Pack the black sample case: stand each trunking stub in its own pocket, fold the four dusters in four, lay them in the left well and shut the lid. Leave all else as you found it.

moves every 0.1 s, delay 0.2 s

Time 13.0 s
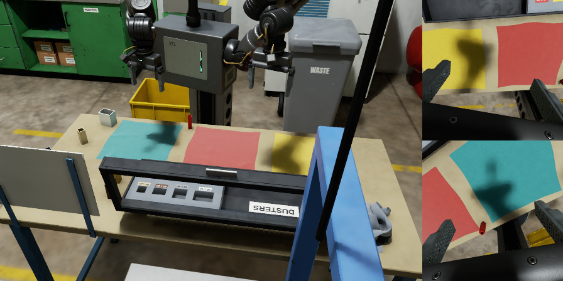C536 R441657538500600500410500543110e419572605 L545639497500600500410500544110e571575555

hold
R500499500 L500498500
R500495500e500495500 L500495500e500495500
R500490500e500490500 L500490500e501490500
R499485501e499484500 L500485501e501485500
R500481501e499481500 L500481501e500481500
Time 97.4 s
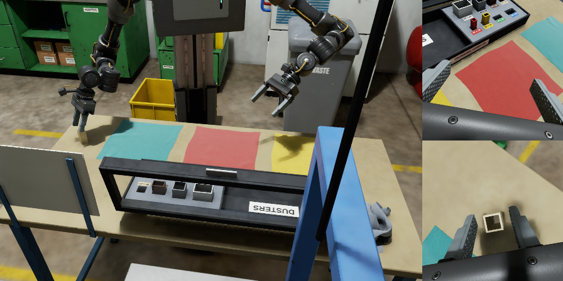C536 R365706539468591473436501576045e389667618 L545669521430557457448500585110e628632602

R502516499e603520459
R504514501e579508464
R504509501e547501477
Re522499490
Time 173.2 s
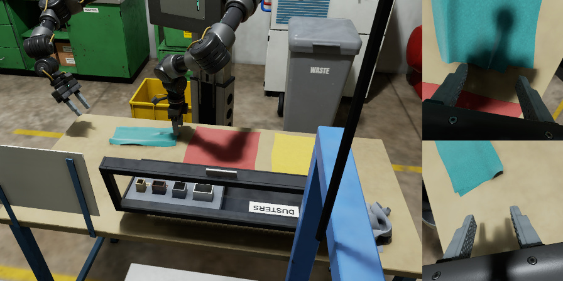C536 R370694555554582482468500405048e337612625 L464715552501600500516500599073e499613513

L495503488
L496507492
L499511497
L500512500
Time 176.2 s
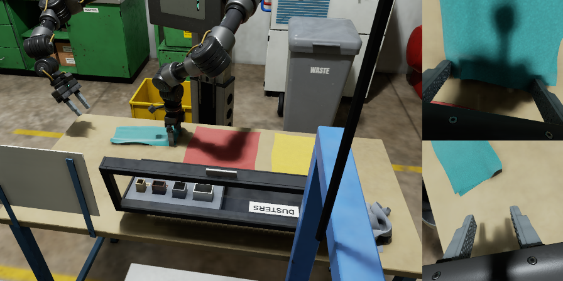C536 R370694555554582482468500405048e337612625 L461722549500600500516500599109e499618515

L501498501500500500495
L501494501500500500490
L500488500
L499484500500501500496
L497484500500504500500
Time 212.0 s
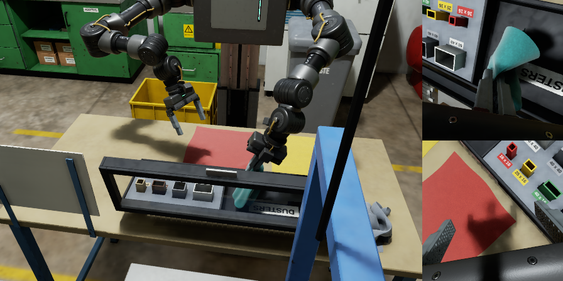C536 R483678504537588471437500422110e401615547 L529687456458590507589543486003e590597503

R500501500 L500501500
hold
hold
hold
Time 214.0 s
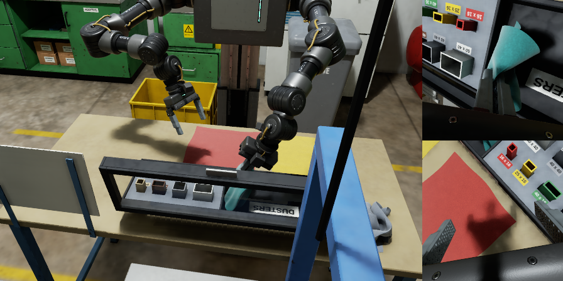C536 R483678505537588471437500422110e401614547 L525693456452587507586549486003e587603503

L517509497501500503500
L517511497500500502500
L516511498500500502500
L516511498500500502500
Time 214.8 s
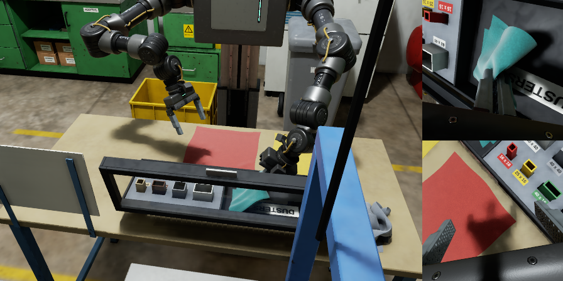C536 R483678505537588471437500422110e401614547 L538702455446583508582555487003e596611505

L511516498500500503500
L510516499
L509517499500500503500
L507517499501500503500
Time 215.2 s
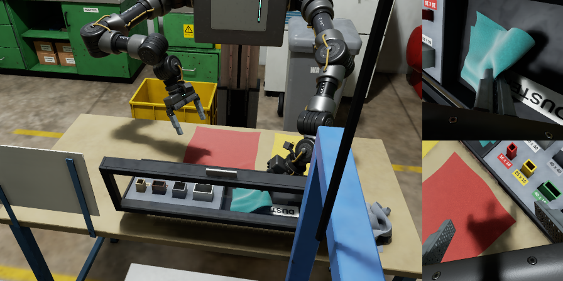C536 R483678505537588471437500422110e401614547 L543709454443581509580558487003e596618506

L505515499501500503500
L502511499
L501506500
hold
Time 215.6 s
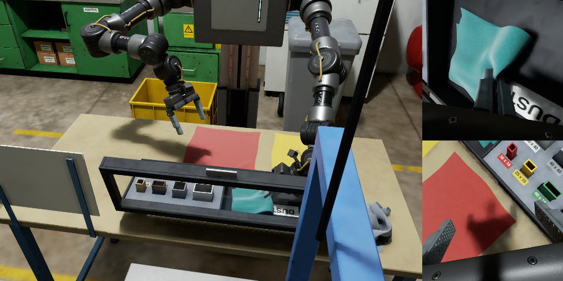C536 R483678504537588471437500422110e401614547 L545714453440579510578561488003e591626509

L501500499499499501500
hold
L501500500500500500500
L499499501500501500515
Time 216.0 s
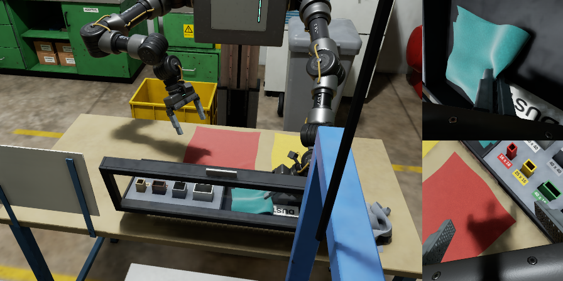C536 R483678505537588471437500422110e401614547 L545714453439579509578561488003e592626509

L499499501500500500500
L501499500500500500522
L502498499
L503496499
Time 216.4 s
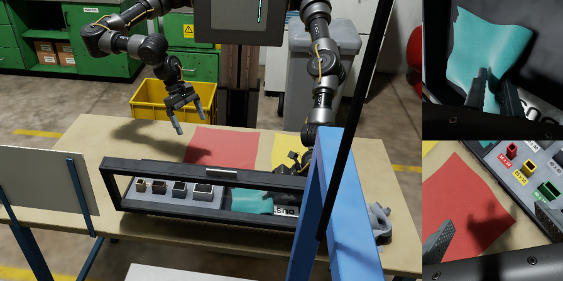C536 R483678505537588471437500422110e401614547 L545714454439579509578561488026e592626509

L506493500
L509490499500500500503
L511489498
L512488499500500500503
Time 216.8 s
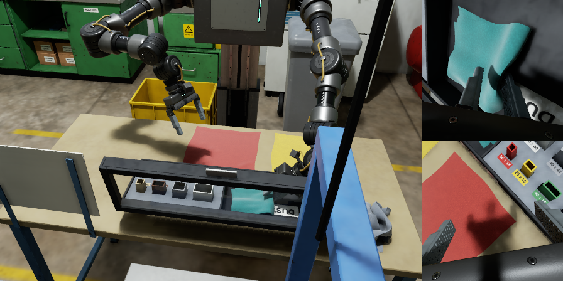C536 R483678504537588471437500422110e401614547 L547712453439579509578561488029e596623508

L512486499
L511485500500499499500
L509482502500498496500
L507479506500498493505
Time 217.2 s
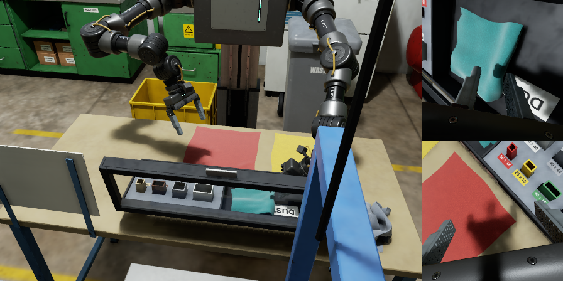C536 R483678504537588471437500422110e401614547 L552705453440580508579560489032e602617507

L505475508499498492500
L505475510499497492503
L506475510499497492500
L506475509500497491500
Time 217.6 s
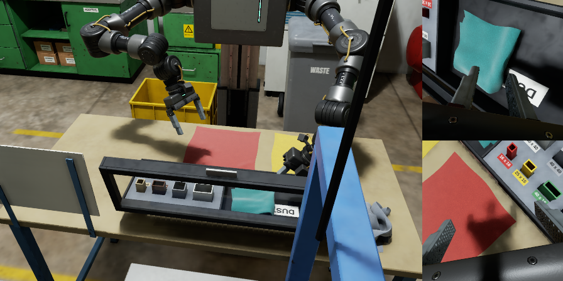C536 R483678505537588471437500422110e401614547 L554697455448585505585552491040e612605506

R500500500 L505478508500497492500
L503484506500498494500
L502491504500499497500
L501496501
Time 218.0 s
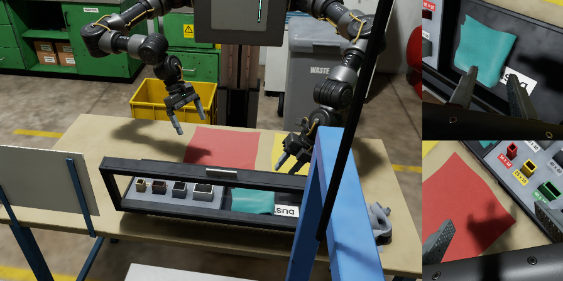C536 R483678505537588471437500422110e401614547 L556688459457590503590543494040e616596506

hold
hold
hold
hold
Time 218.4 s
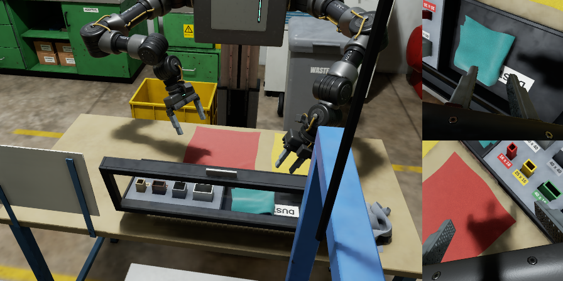C536 R483678504537588471437500422110e401614547 L557687459458591503591542494040e617595506

hold
L499500500
L499500500
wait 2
R500501502500499501492 L499500505501498499503
R500504504501498501485 L498501510502495499506
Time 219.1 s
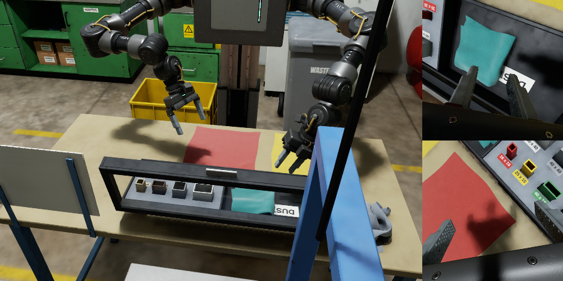C536 R483678504537588471437500422110e401614547 L556687459458591503591542494040e616595506

R499507508502496502500 L496503518503491498500
R499509511503494503492 L495504525504488497503
R500510512503493503500 L494504529505486496500e509498502
R499511513503493503493 L494504530506485496503
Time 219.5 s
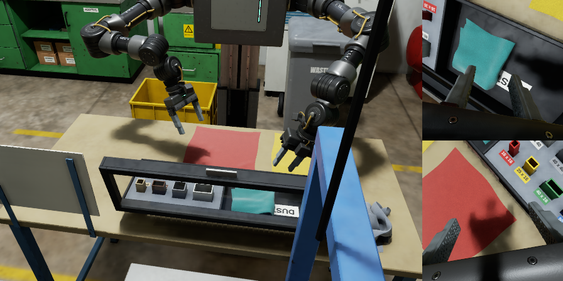C536 R483680507535590475442500419087e402615547 L555688466460592502592539506049e620596507

R498511513503493504500 L494504531506485496500
R499511513503493504492 L494504531506485496503
R500511512504494504500 L494505531506485496500
R499512513504494504492 L494505531506485496503
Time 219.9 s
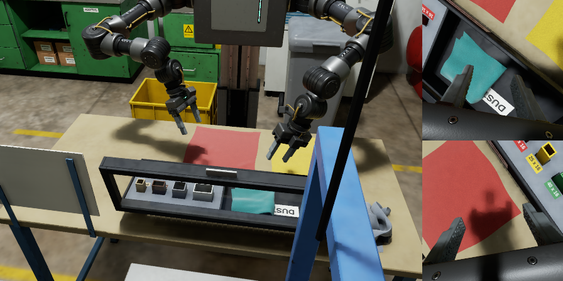C536 R482684512533592481449501414073e403616546 L552690477465594501590533527055e623596508

R498511513503493504500 L494505531506485496500
R498511513503493504496 L493504532506484496500
R499511512503493504500e505495494 L493504532506484496500
R499512512503493504500e506491492 L494506531506485495500
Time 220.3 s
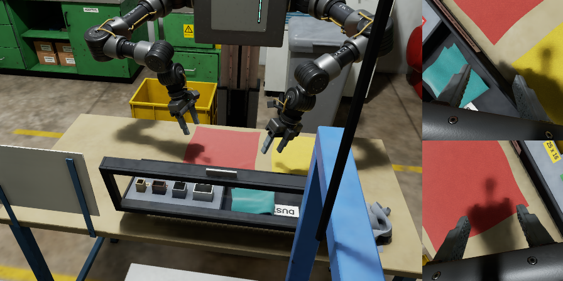C536 R482690518529595490458503409060e405618545 L550692491471596502582524552058e622599508

R499512512503494504500e506494493 L494508527505485495500
R499513512502494505500 L494511524504485495500
R499515511501495506500 L494513521503484495500
R499516511501495506500e511502492 L495515520502484494500
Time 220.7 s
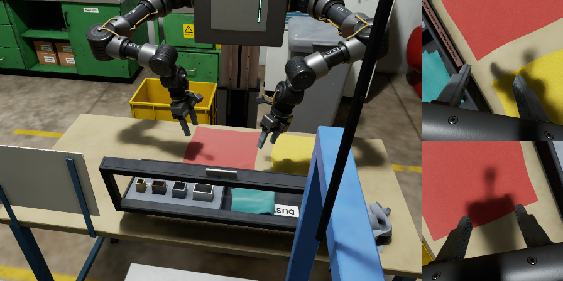C536 R481695523524597496467504406060e408616542 L547695503477597503570515570058e618602507

R499516510501495506500e512497490 L495516519501484494500
R499515510500495506500e513497490 L495516518501484494500
R499515510500495506500e513504493 L495516518501484494500
R499515510500495506500e513507494 L495515518501485494500
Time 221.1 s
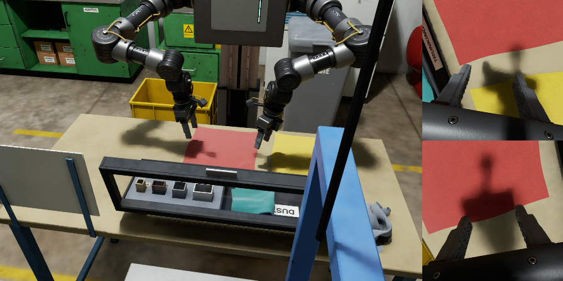C536 R481702527516599498473502404060e413616538 L545702511484599500553508585058e611607506

R499515510500496506500e515504492 L495515519501485494500
R499516511501496506500e517498489 L496516519501484494500
R500515510501495506500 L496516518501485494500
R500515509500495506500 L496516516501486494500
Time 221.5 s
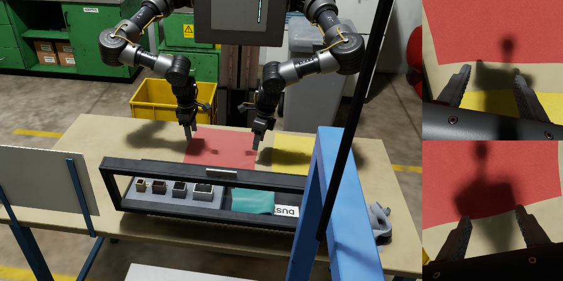C536 R480707531508600499479501402060e419618535 L543708517492600499535504593058e601613505

R499516507500497504500 L496516513501489495500e480512502
R499517505500498503500 L497516510501492497500e486511503
R499517503 L499516505
R501515501 L500516502
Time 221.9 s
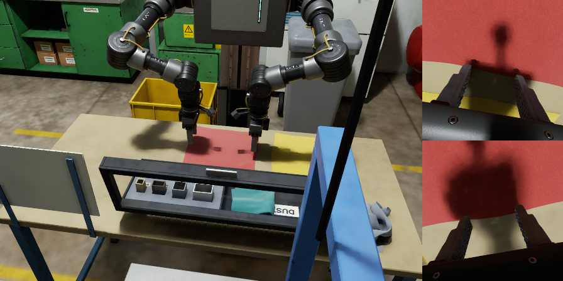C536 R480714534501600500484500401060e424621534 L541714523499600500518500598058e593619506

R501512500 L501513500500499500500
R501508500 L500508500
R499504500 L500503500
hold
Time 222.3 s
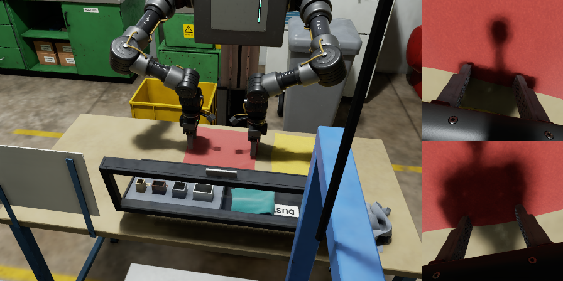C536 R480720534500600500485500401060e425625535 L541720524500600501515499599058e592622508

hold
L500500500
hold
hold
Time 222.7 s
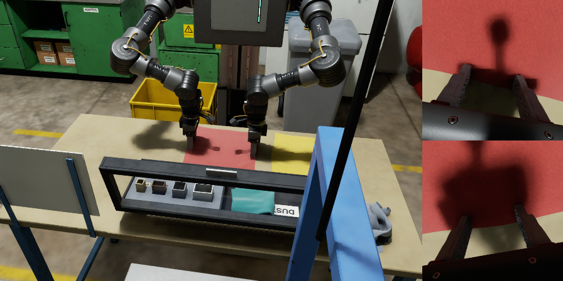C536 R480721535500600500485500401060e425625535 L541721524500600500515500599058e592623508

hold
R500501500 L500501501
R500502500 L500502501
R501503500 L500503500
hold
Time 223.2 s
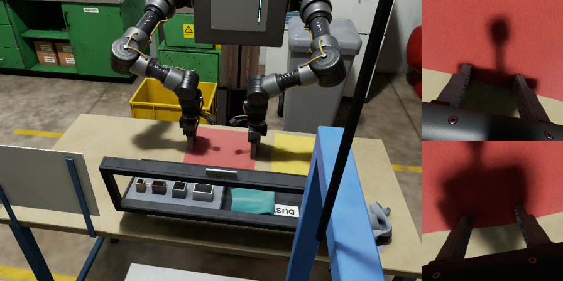C536 R480721534500600500485500401060e425625535 L541721524500600500515499599058e592623508

R500502501 L500502500
R500502501500500500492 L500503500500500500494
R499502500
hold
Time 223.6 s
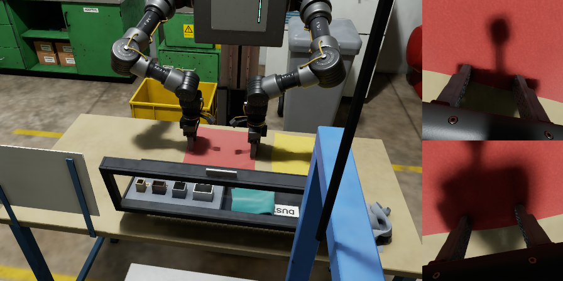C536 R480722535500600500485500401060e425626535 L541722524500600500515500599058e592623508

hold
R499503499500500500492 L501502500500501500491
hold
R499502500
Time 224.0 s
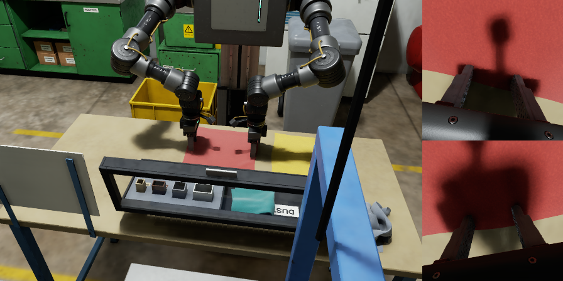C536 R480722535500600500485500401046e425626535 L541722524500600500515500599046e592623508

L501503500
hold
hold
hold
L501502500
hold
R499503500
L501503500
R499502500
hold
hold
hold
R499503500 L501502500
hold
hold
R499502500 L501503500
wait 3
R499503500
hold
hold
R499502500
hold
hold
R499503500 L501502500
hold
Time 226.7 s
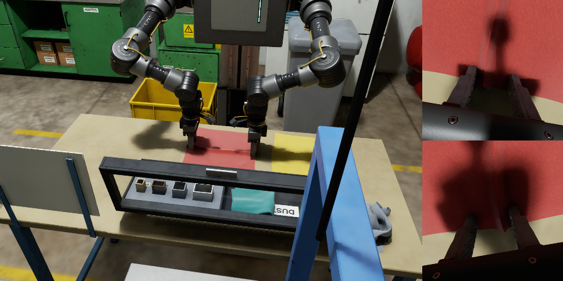C536 R480722535500600500485500401044e425626535 L541722524500600500516500599043e592623508

hold
R499502500 L500503500
hold
hold
R499503500
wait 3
R499502500
L501502500
hold
R499503500
L501503500
R499502500
hold
hold
R499503500500500500492 L501503500500500500492
hold
R499503500500500500492
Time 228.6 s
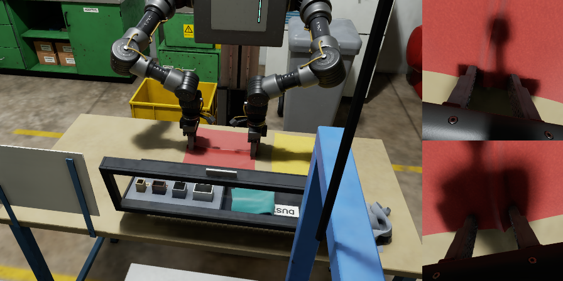C536 R480722535500600500485500401044e425626535 L541722524500600500516500599043e592623508

R499502499
hold
R499503499
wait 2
R499502500
hold
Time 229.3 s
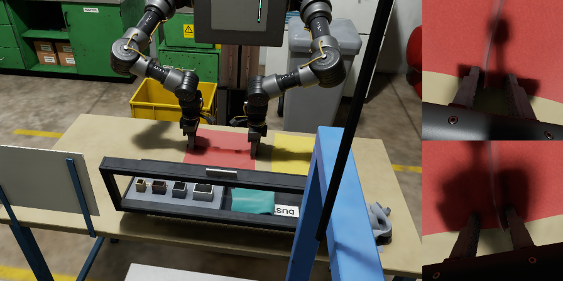C536 R480722535501600500485500401036e425626535 L541722524500600500516500599036e592624508

hold
R499503499
hold
L501502499
R499502500
L500503499
hold
R499503499 L501503500
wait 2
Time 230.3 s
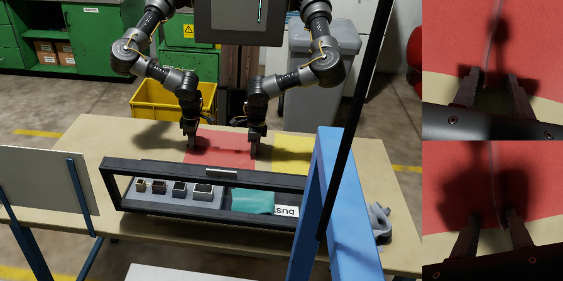C536 R480722535501600500485500401036e425626535 L541722524500600500516500599035e592624508

hold
R499502500
hold
hold
R499503499
hold
hold
R499502500
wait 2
R499503499
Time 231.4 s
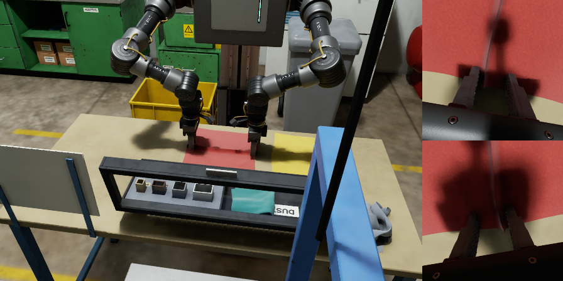C536 R480722535501600500485500401036e425626535 L541722524500600500516500599035e592624508

hold
hold
R499502500
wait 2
R499503499
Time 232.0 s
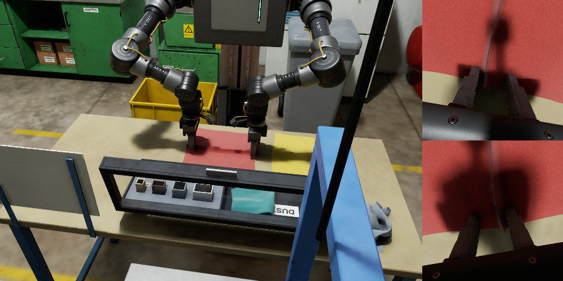C536 R480722535501600500485500401036e425626535 L541722524500600500516500599035e592624508

hold
hold
R499502500
hold
hold
R499503499
hold
hold
R499502500
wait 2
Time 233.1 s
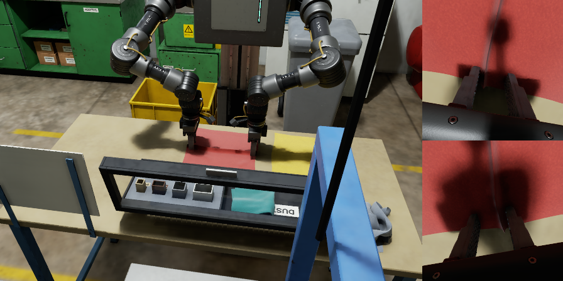C536 R480722535501600500485500401036e425626535 L541722524500600500516500599035e592624508

R499503499
hold
R499502500500500501492 L501502500500499499492
hold
R499503499500500500492 L501503499500500500500
hold
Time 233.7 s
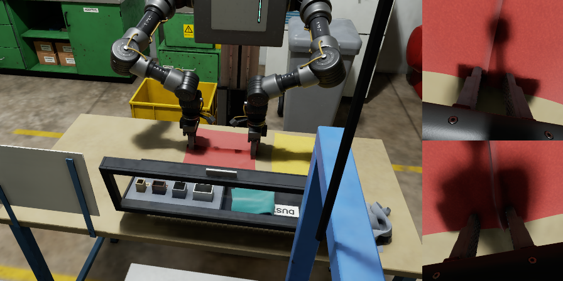C536 R480722535500600500485500401036e425626535 L541722524500600500515500599028e592624508

R499502500
hold
hold
R499503500
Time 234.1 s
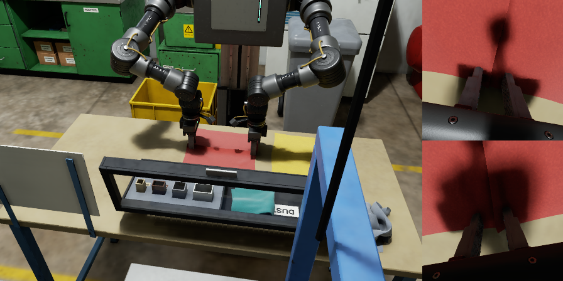C536 R480722535501600500485500401028e425626535 L541722524500600500515500599027e592624508

hold
hold
R499502499
hold
hold
R499503500
hold
hold
R499502500
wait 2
R499503499
L501502499
hold
R499502500 L501503499
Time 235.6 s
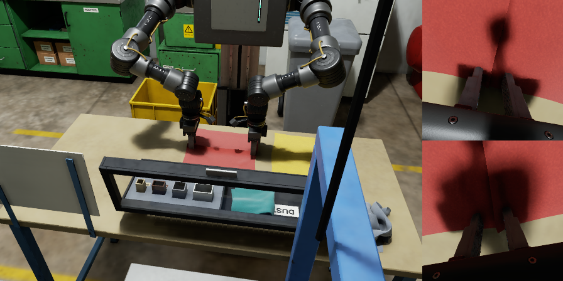C536 R480722535501600500485500401028e425626535 L541722524500600500515500599027e592624508

hold
hold
hold
R499503499
hold
hold
R499502500
hold
hold
R499503499
hold
hold
R499502500
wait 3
R499503499
hold
hold
R499502500
hold
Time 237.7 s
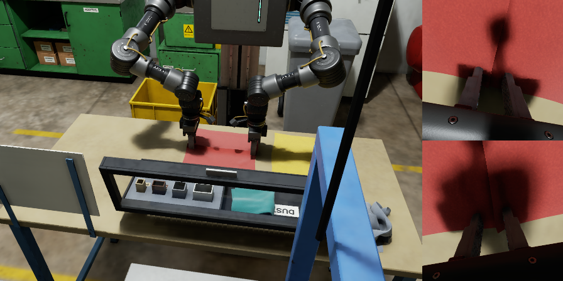C536 R480722535501600500485500401028e425626535 L541722524500600500515500599027e592624508

hold
R499503499
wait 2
R499502500
hold
R499502499500500500492 L501503499500500500492
R499503500
R499503500500500501492
R499502500500500501497
R499502499500500500490
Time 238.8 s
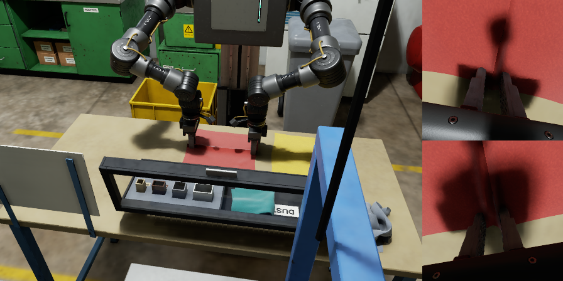C536 R480722535500600500485500401020e425626535 L541722524500600500515500599020e592624508

R499503500500500500490
R499503500500500500505
R499502500 L501502499
R499502500500500500492 L501502499500500499492
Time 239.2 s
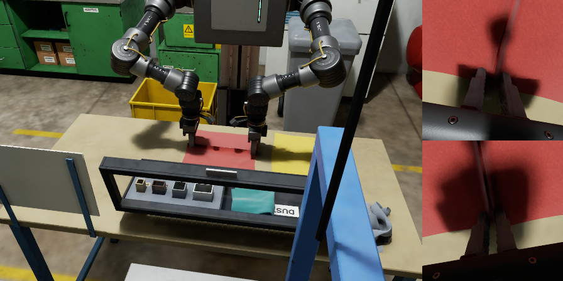C536 R480722535500600499485499401020e425626535 L541722524500600500515500599020e592624508

L501503499
R499503500
L501503500500500500500
R499502500501500500494 L501503500500500500494
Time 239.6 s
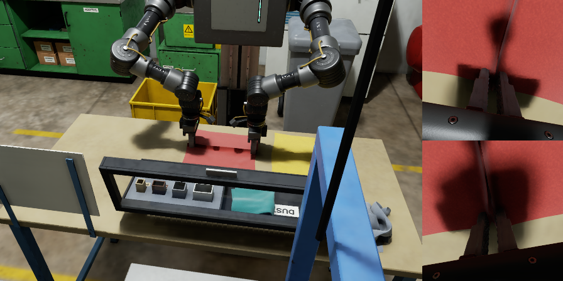C536 R480722535501600499485499401012e425627536 L541722524500600500515500599012e592624508

R499502500501500500494 L501503500500500500494
R499503499500500501495
hold
hold
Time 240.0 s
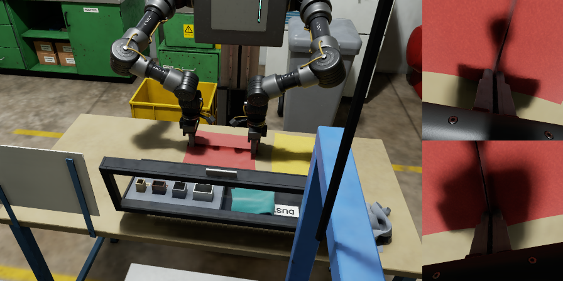C536 R480722535500600500485500401002e425627535 L541722524500600500515500599003e592624508

R499502499
hold
hold
hold
R499503499
hold
hold
R499502499
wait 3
R499503499
hold
hold
R499502499
hold
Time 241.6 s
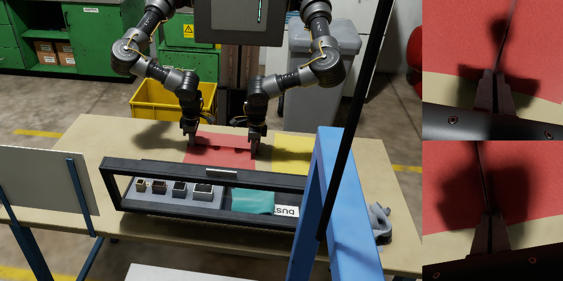C536 R480722535500600500486500401002e425627535 L541722524500600500515500599003e592624508

hold
hold
R499503499
hold
hold
R499502499
hold
hold
R499503499
hold
R499502499
hold
hold
R499503499
hold
hold
R499502499
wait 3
R499503499
hold
hold
R499502499
hold
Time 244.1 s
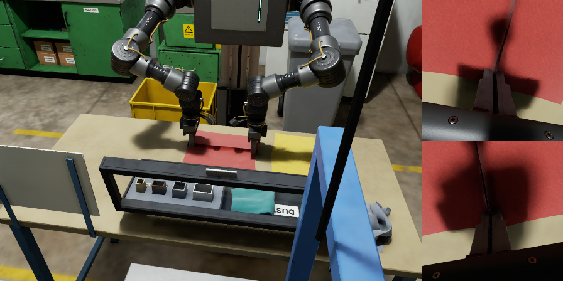C536 R480722535500600500486500401002e425627535 L541722524500600500515500599003e592624508

hold
hold
R499503499
hold
hold
R499502499
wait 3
R499503499
hold
hold
R499500499 L502500499
R499498499499501500500 L502497499
R499493498498501500500 L501492498498500500500
R499487498497500501500 L501487499497500500500
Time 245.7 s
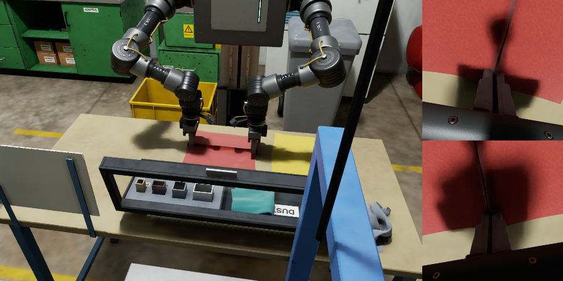C536 R480721534500600499485499401002e425627535 L541721524500600500515500599003e593623508

R499483498496500501500 L500484498496500500500
R499482497495500501500 L500482496495500500500
R498481492494501501500e503480492 L500481492493500501500
R497479489492500502500e506473488 L499479489492500501500
